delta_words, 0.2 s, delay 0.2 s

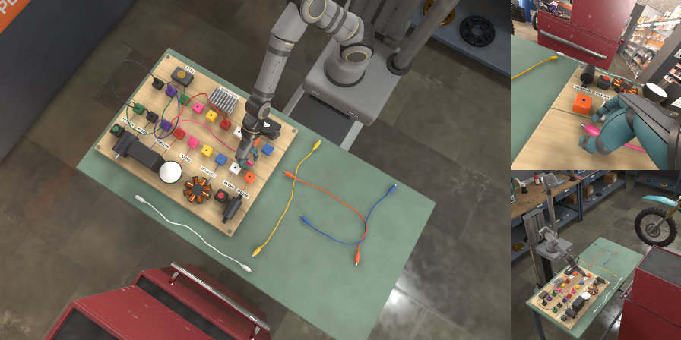R -13 1147 305, 25 92 -29, -76 1 -65, 19, tips 13 17 104, 13 60 105, 5 37 62. Base. Camera 1159, 0 97 24, 100 0 0

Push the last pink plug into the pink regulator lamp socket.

R left 6 up 1 away 7 tipnear 13 tipright 11 close 12t499502500i500500500m500500501 B500500500
